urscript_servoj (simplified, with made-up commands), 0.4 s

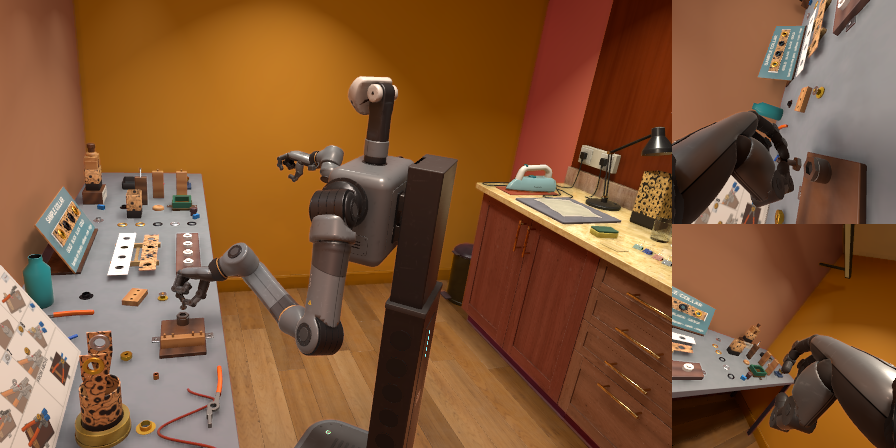R joints -18 55 13 136 15 -51 47, 529 -396 308, 57 -9 -82, 81 -14 57, 16, tips 17 24 108, 26 69 109, 6 44 75, -13 40 67. L joints -13 27 -28 122 -34 -67 31, 482 272 79, 24 49 -84, -97 6 -24, 0, tips 17 -34 108, 24 -52 109, 6 -44 67, -13 -42 59. Torso joints 685. Base. Camera -357 1269 809, 35 -87 -34, -91 -40 9
right: servoj([-0.3192, 0.9668, 0.2306, 2.3813, 0.2650, -0.8892, 0.8289])
right: rq_move(212)
right: set_thumb([0.017, 0.024, 0.108])
right: set_index([0.026, 0.069, 0.109])
right: set_middle([0.006, 0.044, 0.075])
right: set_ring([-0.013, 0.040, 0.067])
left: servoj([-0.2316, 0.4773, -0.4872, 2.1290, -0.5887, -1.1631, 0.5385])
left: rq_move(255)
left: set_thumb([0.017, -0.034, 0.108])
left: set_index([0.024, -0.052, 0.109])
left: set_middle([0.006, -0.044, 0.067])
left: set_ring([-0.013, -0.042, 0.059])
set_torso([0.685])
set_base([0.000, 0.000, 0.0000])

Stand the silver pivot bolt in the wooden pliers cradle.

right: rq_move(213)
right: set_middle([0.006, 0.044, 0.074])
left: servoj([-0.2379, 0.4777, -0.4854, 2.1101, -0.5953, -1.1413, 0.5515])
left: set_thumb([0.018, -0.038, 0.106])
left: set_index([0.024, -0.049, 0.107])
left: set_ring([-0.013, -0.042, 0.060])
set_base([0.000, 0.000, -0.0003])
